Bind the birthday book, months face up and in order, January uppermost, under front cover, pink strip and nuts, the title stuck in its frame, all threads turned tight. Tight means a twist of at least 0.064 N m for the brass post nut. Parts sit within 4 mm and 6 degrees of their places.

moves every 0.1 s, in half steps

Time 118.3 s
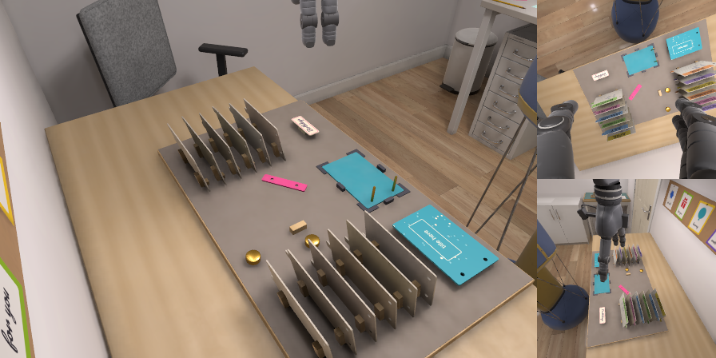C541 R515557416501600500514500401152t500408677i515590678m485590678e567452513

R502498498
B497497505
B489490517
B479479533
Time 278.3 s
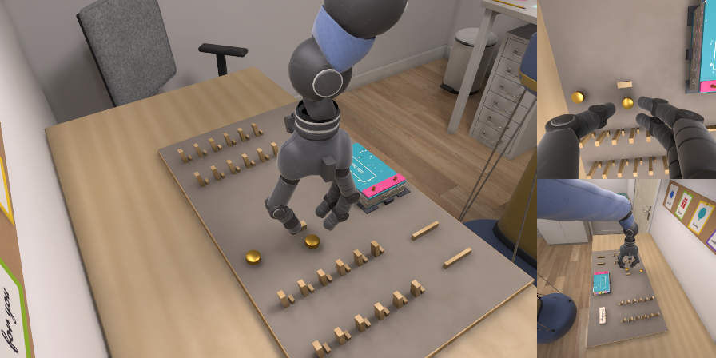C541 R516623364500600500593500536034t500471676i515527678m485527678e545495464

R504550494
R504546496
R502532498
R504518500
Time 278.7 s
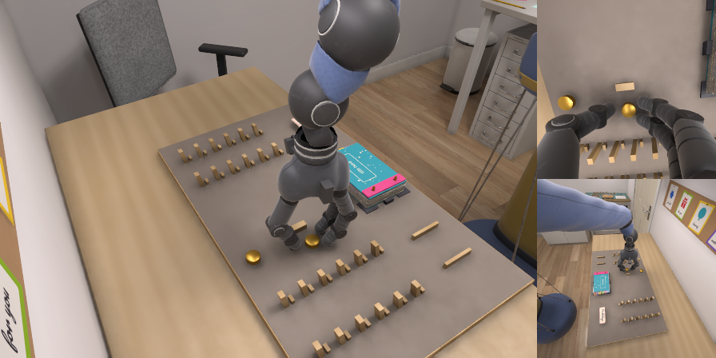C541 R516632364500600500593500536034t500471676i515527678m485527678e543501462

R504506500
hold
hold
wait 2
Rt500505500i500496500m500496500
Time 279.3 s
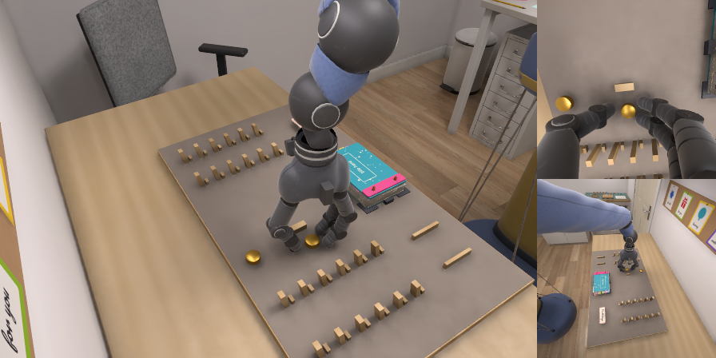C541 R516632364500600500593500536033t500471676i515527678m485527678e543502462

hold
Rt500505500
Rt500505500i500496500m500495500
Rt500505500i500496500
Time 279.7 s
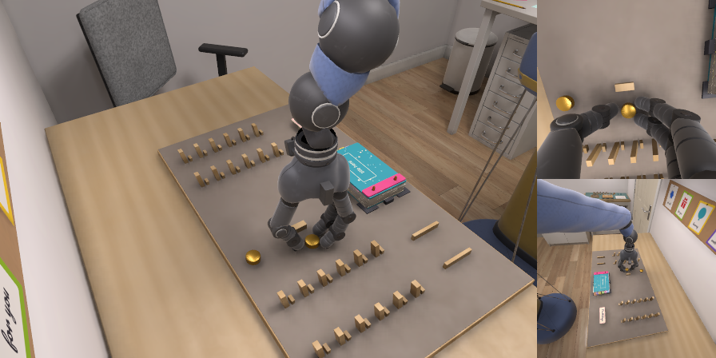C541 R516632363500600500593500536023t500476677i515522678m485522678e543502462

Rt500505500i500496500m500495500
R504500500t500506500i500496500m500495500
Rt500506499i500496500m500495500
Rt500506499i500496500m500495500
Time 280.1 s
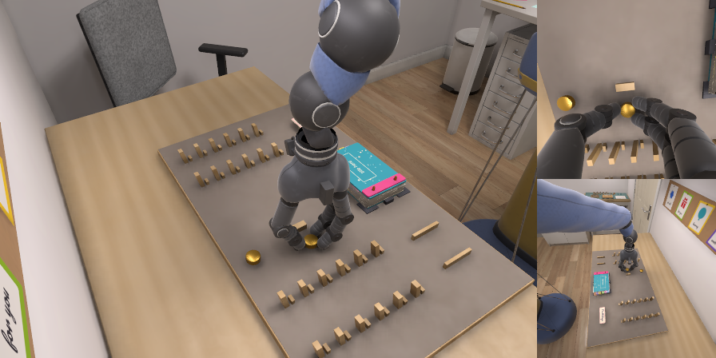C541 R516632363500600500593500536016t500480677i515517678m485518678e543502462

Rt500501499i500496500m500500499
Ri500496500
Rt500504499i500499500m500497499
Rt500508497i500497498m500493498
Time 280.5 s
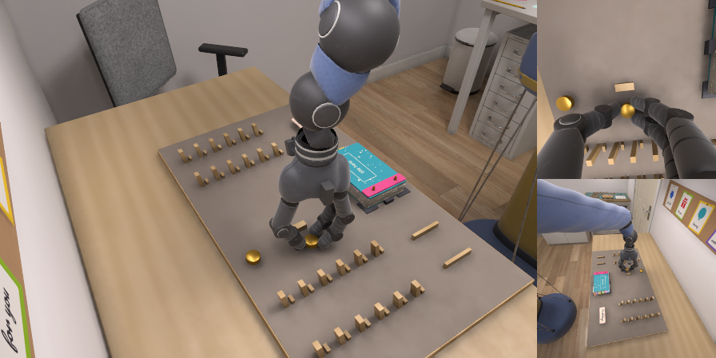C541 R516632363500600500593500536015t500480677i515516678m485518678e543502462

Rt500513495i500494497m500490497
R504494500t500514495i500492497m500490497
R504484500i500493498m500490497
R504464500t500512496m500489497
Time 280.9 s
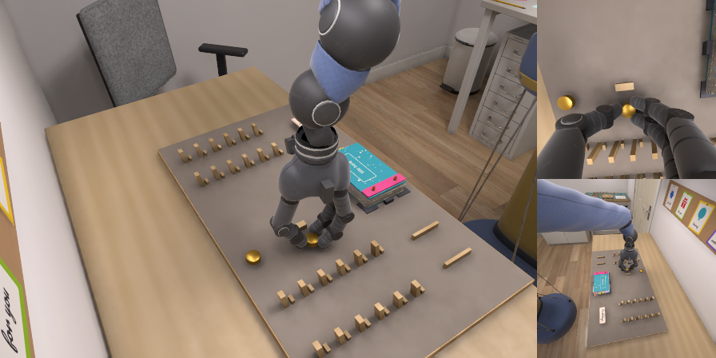C541 R516631364500600500593500536012t500482676i515515678m485518678e543501463

R504440498t500511496
R512430505500482500500i500492497m500488496e518454505
R527436518502452500500e510462521
R544454531502422500500e504468532
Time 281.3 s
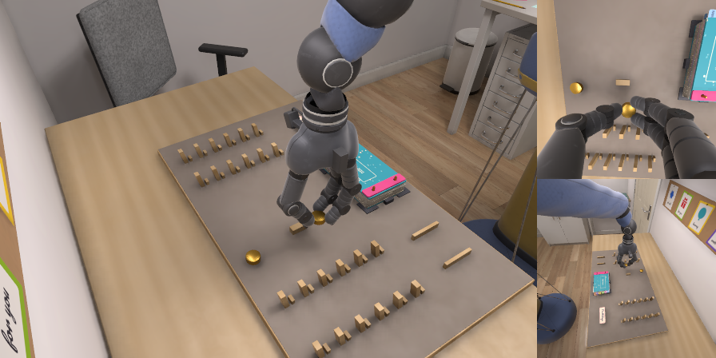C541 R519618366500600500583500556012t500482676i515515678m485518678e546493466

R555478538502400500500e508462533
R559492541502390500500e516452525
R561498541502386500500e520450524
R561498543502386500500e520452524
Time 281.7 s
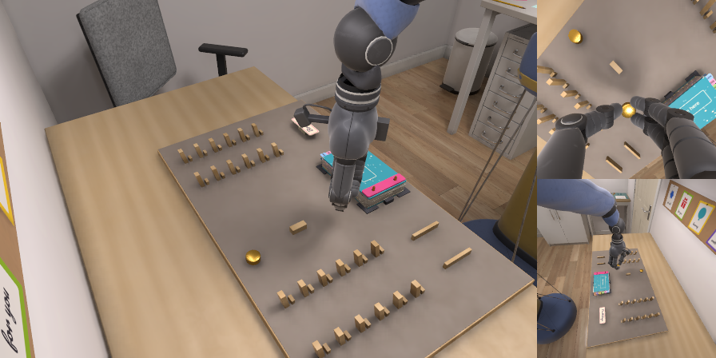C541 R531617375499600500518500598012t500482676i515515678m485518678e549483473

R563498543502386500500e522452522
R563496543502386498500e525452518
R561496543502386498500e527452516
R561496543502386498500e529454514
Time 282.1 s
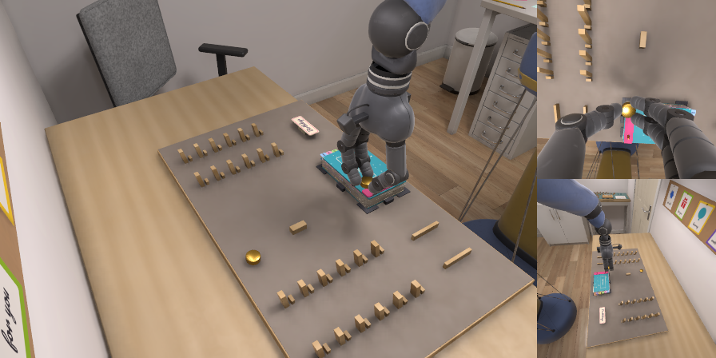C541 R542617383499600500448499586012t500482676i515515678m485518678e554471477

R561498543502386500500e529456512
R561498543502386500500e531456510
R561498543502386500500e531458508
R553504536502404498500e511482513
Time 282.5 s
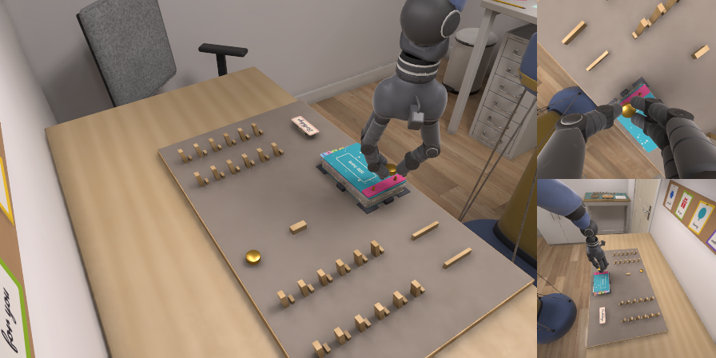C541 R556617393499600500401499511012t500482676i515515678m485518678e562461480

R538516525502432498500e476522520
R521520514500460498500e458544523
R508514507500482498500e463540517
Re475528512
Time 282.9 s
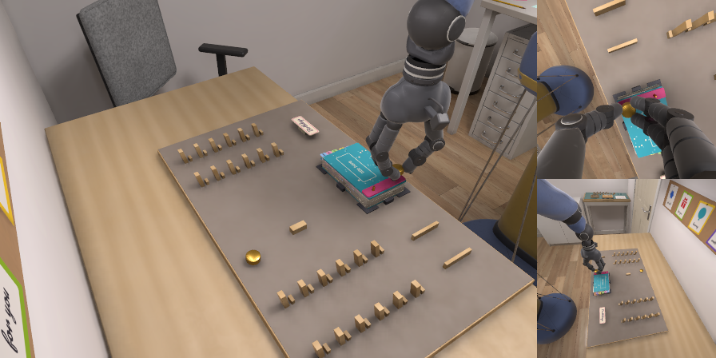C541 R559621396500600500401500485012t500482676i515515678m485518678e557466484

Re479526508
Re483520507
hold
hold
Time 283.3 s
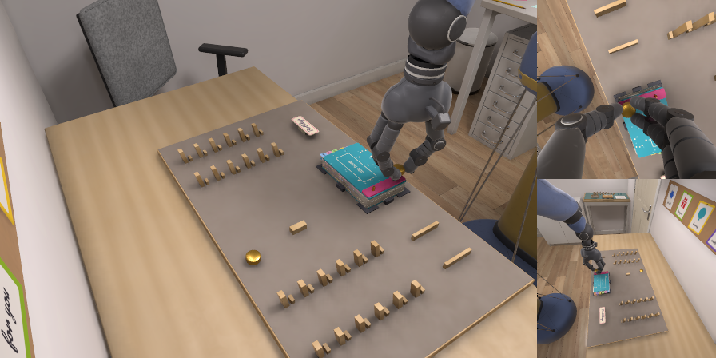C541 R559620396500600500401500485012t500482676i515515678m485518678e554468486

hold
hold
R502504502
R502508502
R502508502
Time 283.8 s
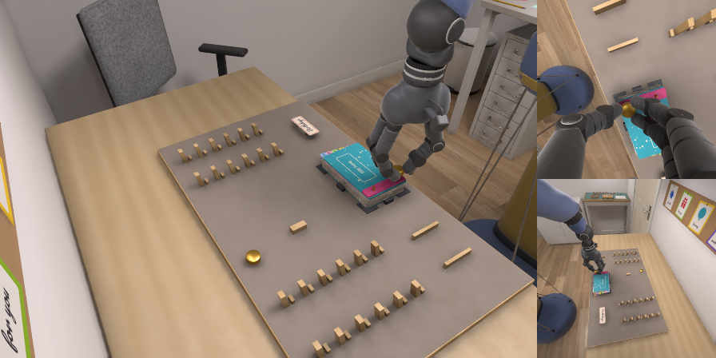C541 R559622396500600500401500485012t500482676i515515678m485518678e554469485

R502504500
R502504500e488518501
R502504498e482526505
R502504500e479530508
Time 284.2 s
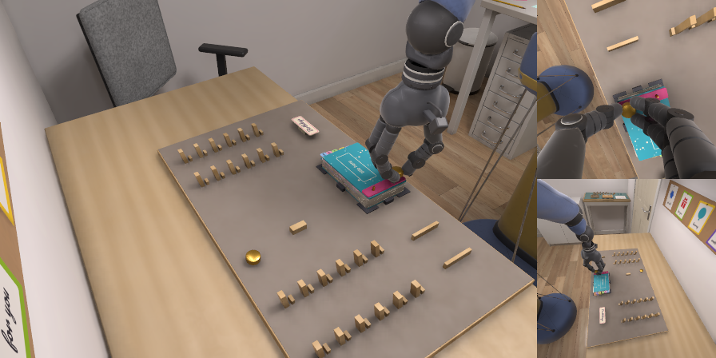C541 R559622397500600500401500485012t500482676i515515677m485518678e552471486

Re481528507
hold
R502504498
hold
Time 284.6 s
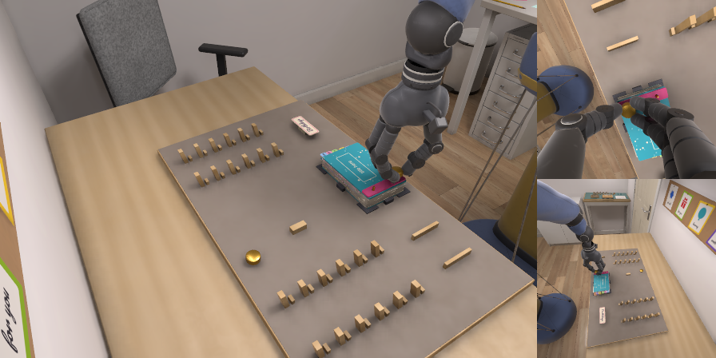C541 R559622397500600500401500485012t500482676i515514677m485518678e550474487

hold
R502498500
R502494498
R504492498
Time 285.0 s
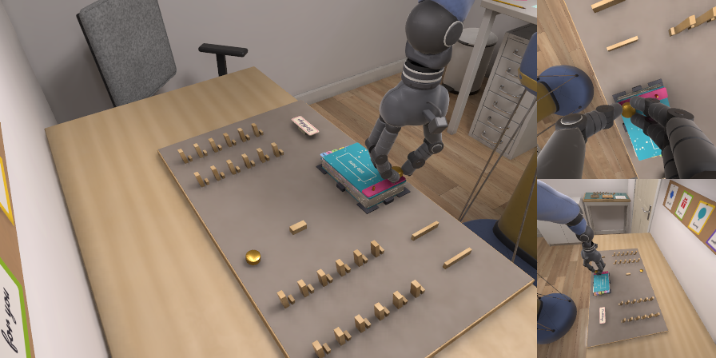C541 R559622397500600500401500485012t500482676i515515677m485518678e550474488

R504488498t500507498i500496499m500490497
hold
hold
R502496500m500491496
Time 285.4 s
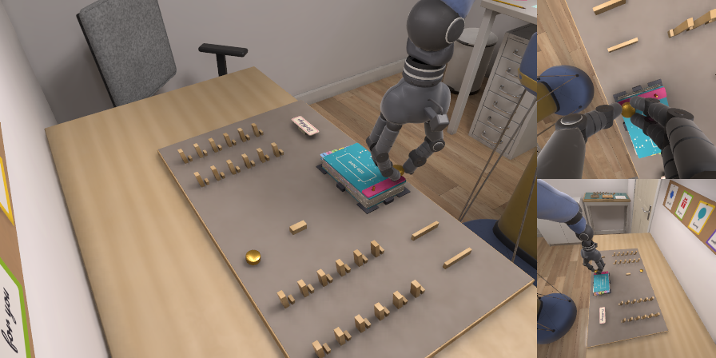C541 R559621396500600500401500485013t500481677i515515678m485518678e551473488

hold
hold
hold
R502502500t500509497i500495498m500490497
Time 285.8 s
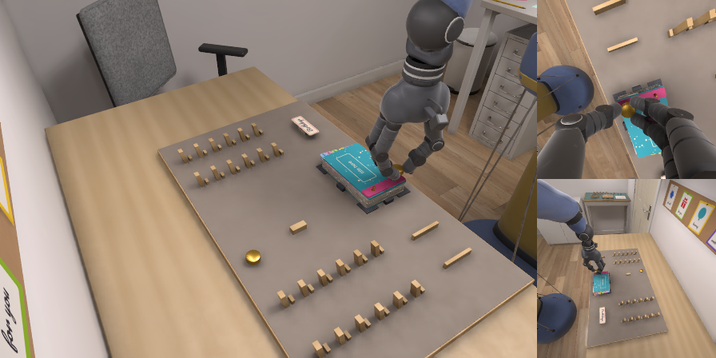C541 R559621396500600500401500485013t500481677i515515678m485518678e551473488

R502506500
R502506500
R502504498m500490496
R502504498t500510496
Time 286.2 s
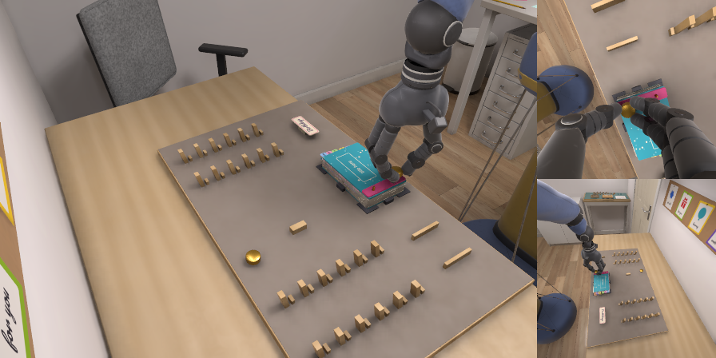C541 R559622397500600500401500485012t500481677i515514677m485517678e550474488

R502504498i500495498m500489496
R502504500t500511496i500494498
hold
hold
